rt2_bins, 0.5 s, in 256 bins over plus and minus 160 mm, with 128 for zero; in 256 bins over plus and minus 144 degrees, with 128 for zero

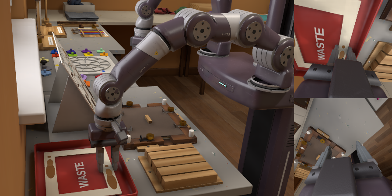R 359 -218 152, 0 1 -100, -64 -77 -1, 80. L 586 257 19, -1 0 -100, -100 0 1, 28. Base. Camera 752 1054 549, -30 -88 -37, -95 29 6

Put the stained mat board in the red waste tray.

0 128 128 128 128 128 128 39 128 128 127 128 128 128 140 128 128 128
